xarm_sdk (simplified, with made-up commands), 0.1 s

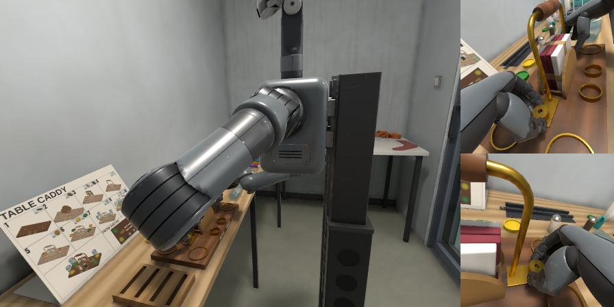R 395 -132 49, 24 25 -94, 83 -55 7, 18, tips 17 32 123, 25 66 124, 6 66 124, -13 40 63. L 402 104 48, -21 -28 -94, -68 73 -6, 15, tips 17 -32 122, 25 -67 125, 6 -61 123, -14 -43 56. Base. Camera 16 722 545, 30 -91 -27, -95 -29 -6
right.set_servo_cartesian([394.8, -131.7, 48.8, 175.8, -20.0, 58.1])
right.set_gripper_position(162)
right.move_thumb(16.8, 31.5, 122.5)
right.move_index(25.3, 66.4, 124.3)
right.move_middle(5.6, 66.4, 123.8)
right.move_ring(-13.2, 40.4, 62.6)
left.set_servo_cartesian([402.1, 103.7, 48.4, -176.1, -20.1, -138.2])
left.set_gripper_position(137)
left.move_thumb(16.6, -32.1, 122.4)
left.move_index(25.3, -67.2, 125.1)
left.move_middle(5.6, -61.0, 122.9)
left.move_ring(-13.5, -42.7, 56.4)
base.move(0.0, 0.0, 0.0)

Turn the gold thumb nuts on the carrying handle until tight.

right.set_servo_cartesian([394.9, -132.0, 48.7, 175.9, -20.0, 44.0])
right.set_gripper_position(27)
right.move_thumb(20.0, 53.7, 113.4)
right.move_index(24.3, 53.3, 120.7)
right.move_middle(5.6, 54.5, 119.3)
right.move_ring(-13.2, 40.4, 59.6)
left.set_servo_cartesian([399.3, 101.3, 48.0, -176.0, -20.2, -138.7])
left.set_gripper_position(9)
left.move_thumb(18.6, -63.8, 107.6)
left.move_index(23.3, -44.6, 117.0)
left.move_middle(5.6, -52.9, 119.8)
left.move_ring(-13.5, -42.8, 56.4)
base.move(0.1, 0.0, 0.0)
